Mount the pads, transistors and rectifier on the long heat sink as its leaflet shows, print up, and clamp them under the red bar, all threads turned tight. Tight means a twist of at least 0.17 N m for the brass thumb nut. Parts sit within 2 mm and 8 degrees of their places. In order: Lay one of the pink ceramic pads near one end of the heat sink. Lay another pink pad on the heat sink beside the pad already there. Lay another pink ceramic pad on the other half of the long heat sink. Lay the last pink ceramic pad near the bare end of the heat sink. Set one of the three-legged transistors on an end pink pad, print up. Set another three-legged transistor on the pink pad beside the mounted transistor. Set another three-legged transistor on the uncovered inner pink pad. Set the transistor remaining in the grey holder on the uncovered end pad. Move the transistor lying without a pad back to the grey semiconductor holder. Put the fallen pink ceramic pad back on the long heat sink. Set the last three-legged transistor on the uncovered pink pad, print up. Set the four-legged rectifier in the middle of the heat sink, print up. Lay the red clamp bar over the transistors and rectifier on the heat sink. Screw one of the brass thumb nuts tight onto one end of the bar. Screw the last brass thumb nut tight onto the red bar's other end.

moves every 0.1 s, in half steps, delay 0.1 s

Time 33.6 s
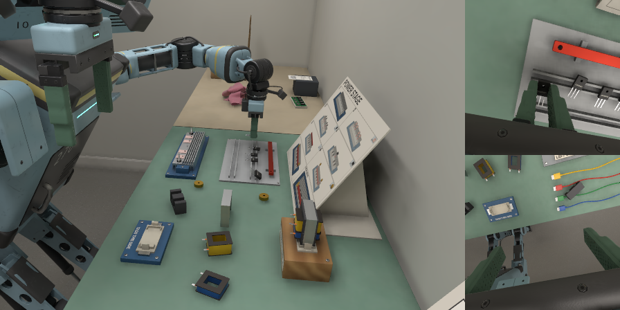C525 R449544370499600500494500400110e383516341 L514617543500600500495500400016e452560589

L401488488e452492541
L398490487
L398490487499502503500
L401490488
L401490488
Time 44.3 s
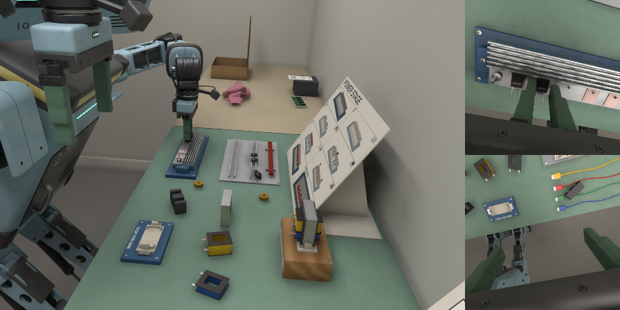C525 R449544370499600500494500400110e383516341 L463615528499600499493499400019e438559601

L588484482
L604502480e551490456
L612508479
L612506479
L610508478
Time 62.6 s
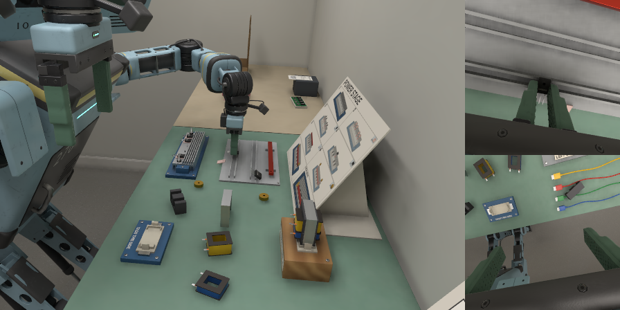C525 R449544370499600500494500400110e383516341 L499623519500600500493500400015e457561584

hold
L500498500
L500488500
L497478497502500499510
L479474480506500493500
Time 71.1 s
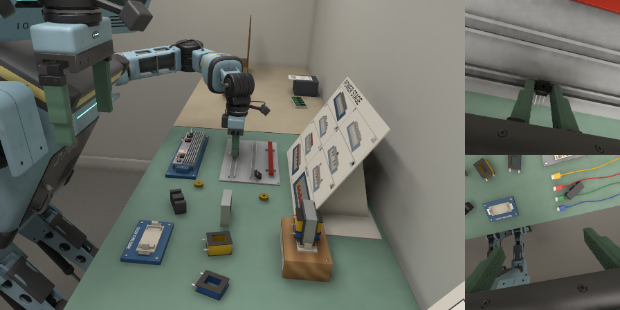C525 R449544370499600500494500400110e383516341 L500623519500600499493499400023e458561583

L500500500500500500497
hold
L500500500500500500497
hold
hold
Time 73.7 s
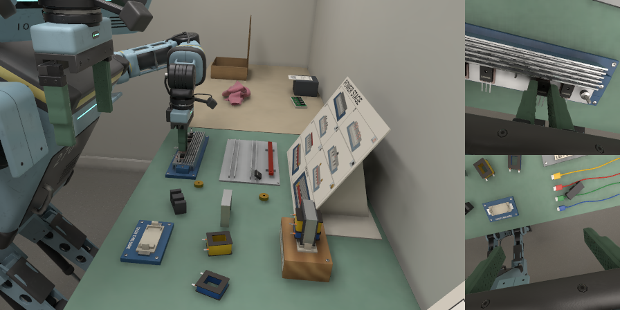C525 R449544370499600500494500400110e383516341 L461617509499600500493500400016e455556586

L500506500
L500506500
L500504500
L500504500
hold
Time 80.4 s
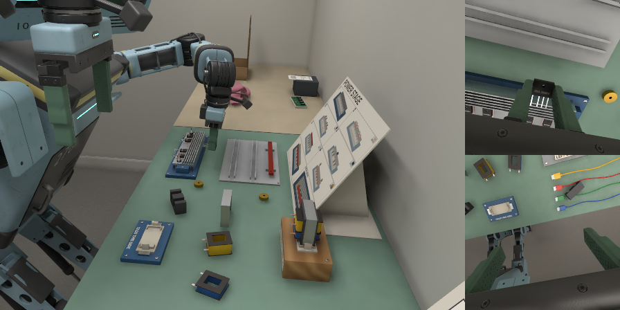C525 R449544370499600500494500400110e383516341 L481612507494600500493500400028e459555580

L423496544499500477500
L433508537499500481500
L454518525499500487500
L481524512
L497522503
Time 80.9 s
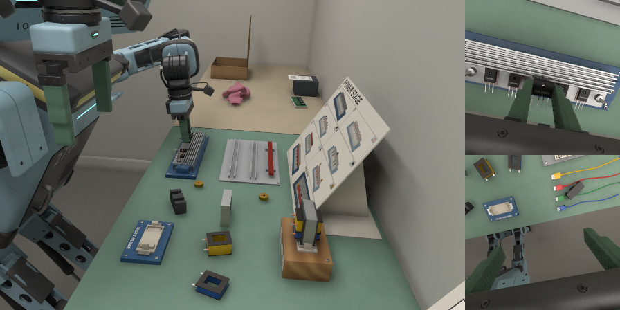C525 R449544370499600500494500400110e383516341 L462613517513599498493499400028e446555595

hold
hold
hold
hold
L502504499
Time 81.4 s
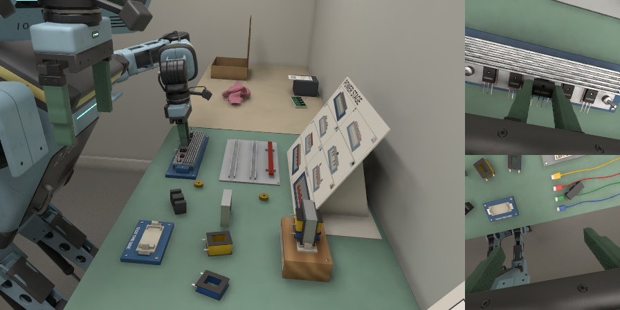C525 R449544370499600500494500400110e383516341 L461616518513599499493499400028e446557595

L503506501500502500500
L503508501
L503510501
L500512500
L500512500
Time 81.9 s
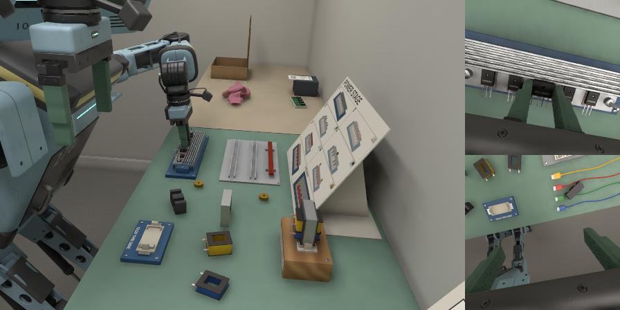C525 R449544370499600500494500400110e383516341 L462617518513599498492499400028e446557595

hold
L500508500
hold
hold
L500502500
L500496500
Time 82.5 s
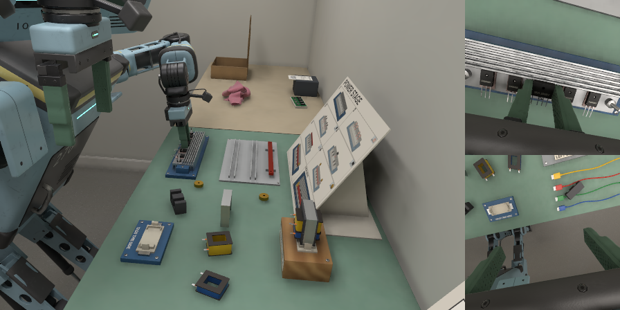C525 R449544370499600500494500400110e383516341 L462618518514599499493500400028e446558595

L500490500
L500486500
hold
L500498500
hold
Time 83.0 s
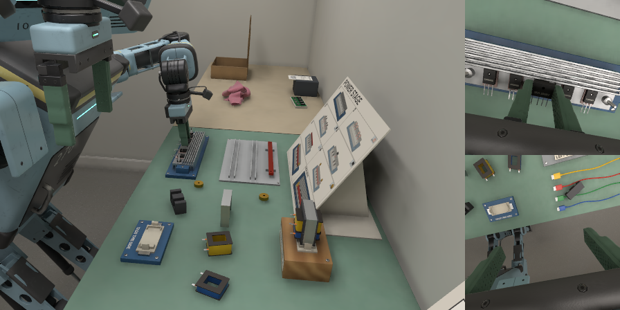C525 R449544370499600500494500400110e383516341 L462616518513599498493499400028e445557595

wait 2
L496500500500500511500
L496502500501500523500e508496493
L498504501502500527500
L500504500501500525500
L498504501500500517500
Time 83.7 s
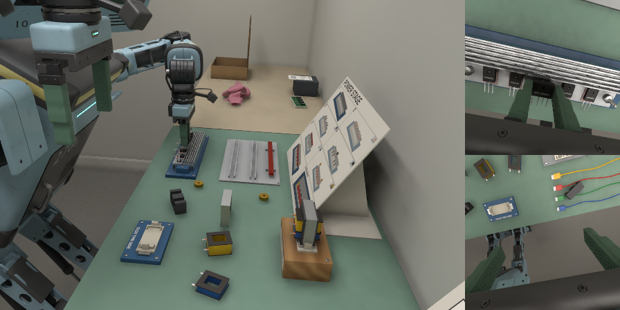C525 R449544370499600500494500400110e383515341 L461616518500600499493499400028e447557594

L500504500
L500508500
L500510500
L500508500
L500508500
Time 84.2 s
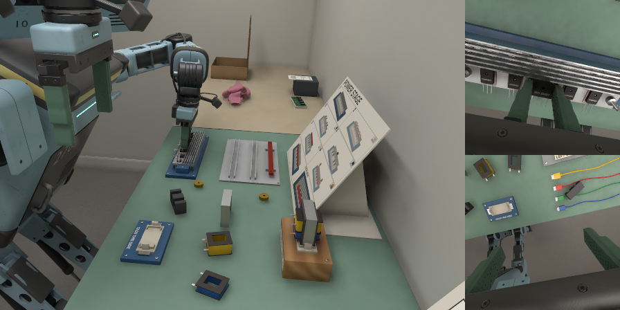C525 R449544370499600500494500400110e383516341 L461618518492600500493499400028e448558593

hold
L500502500
L500502500
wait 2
L500502500500500500504
hold
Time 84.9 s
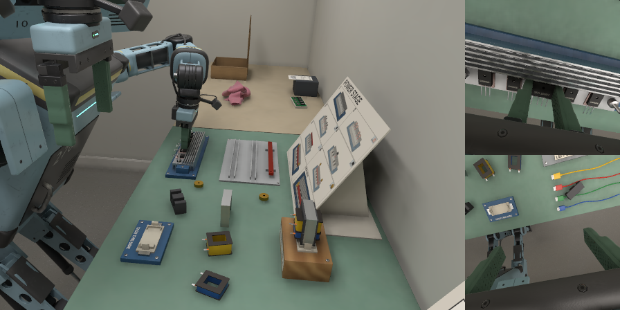C525 R449544370499600500494500400110e383516341 L461619518493600500493499400028e448559593

L500494500
L500482500
L514466497500490500500
L535456490502476499500
L564464483502458499500e520472475
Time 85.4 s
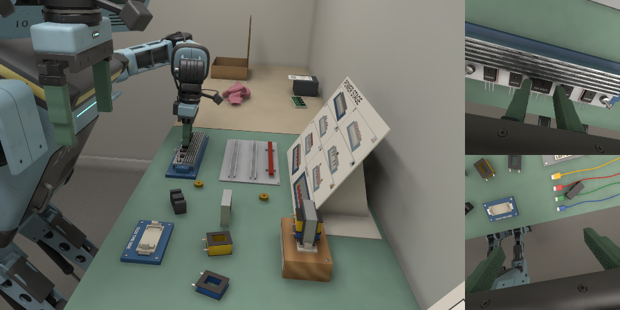C525 R449544370499600500494500400110e383516341 L463614518493600499498499400032e448557593

L593484474501438497500
L611498471503424497500
L617504469503420497500
L617506469503420497500e545494439
L615506470503422497500e543490434
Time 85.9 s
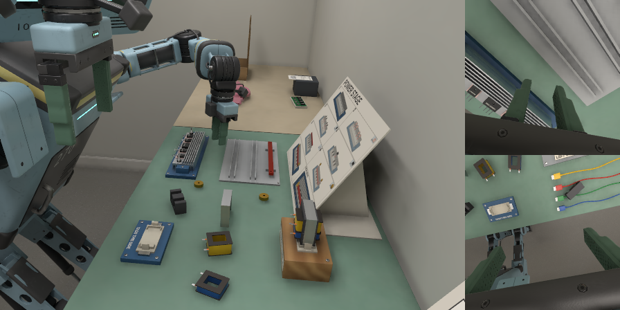C525 R449544370499600500494500400110e383516341 L490611510495600498558502418032e458553582

L616506471502422495500
L617506471502420495500
L611508471503424497500
L597514474503434497500
L571522483503452497500
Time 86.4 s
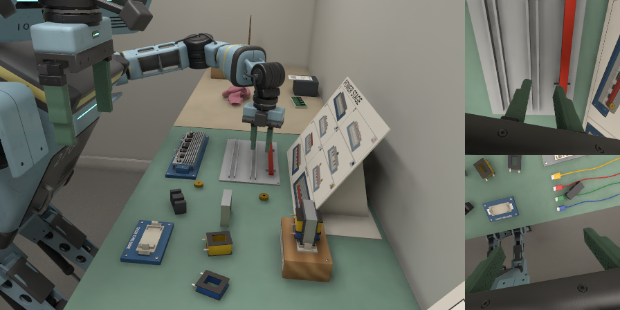C525 R449544370499600500494500400110e383516341 L521612502498600499597502477032e469553562

L535530490501476497500
L510526498
L501512502
L500504500501500497500
L500502500
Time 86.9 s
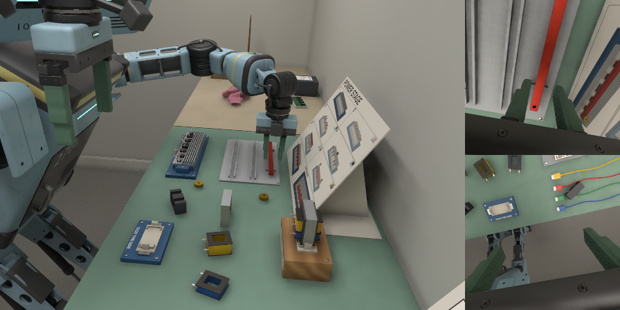C525 R449544370499600500494500400110e383516341 L528617500500600500600500493032e472556553

hold
L498504501
L498510501
L496520501
L494530502
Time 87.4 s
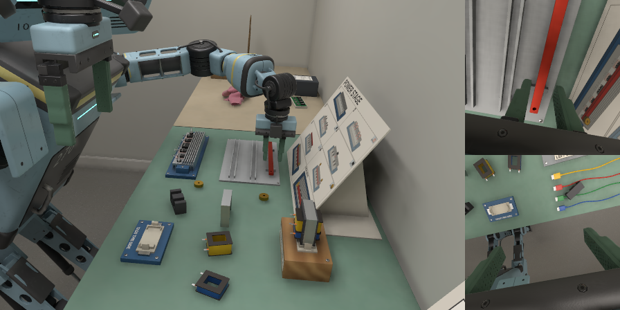C525 R449544370499600500494500400110e383516341 L528619501501600500600499493032e472557554

L494530502
L498522501
L500514500
L500508500
hold
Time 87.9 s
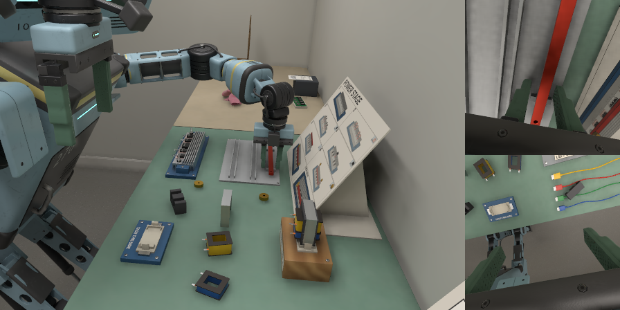C525 R449544370499600500494500400110e383516341 L527625501500600500600500493032e472560554

hold
L500500500500500500477
hold
hold
hold
hold
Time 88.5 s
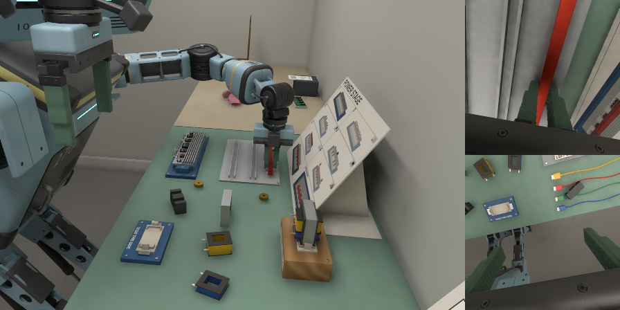C525 R449544370499600500494500400110e383516341 L527625501500600500600500493013e472560554

hold
L500492500500500500495
L500478500
L486466501
L458458502e487468531
L428458503e476462548
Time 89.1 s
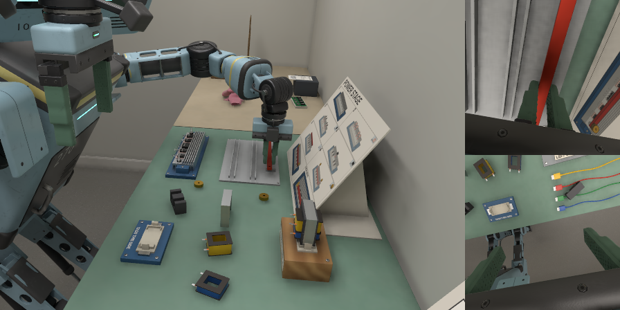C525 R449544370499600500494500400110e383516341 L524620501500600500600500493013e472558556

L405468505e472470559
L393480506e469480562
L390480505e469478553
L387484504e471482546
L387484504e471482541
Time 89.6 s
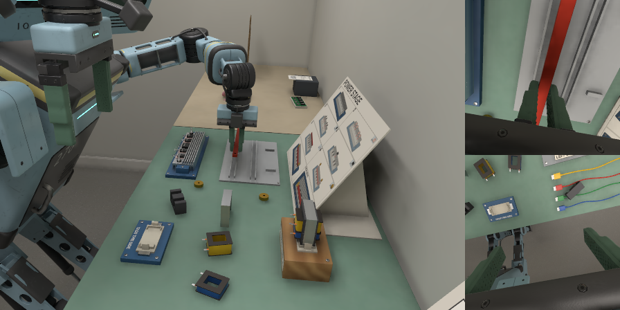C525 R449544370499600500494500400110e383516341 L498613502501600500600499493013e464550570

L390480505
L390480505
L392486504499500503500
L400492503e481486518
L426504503
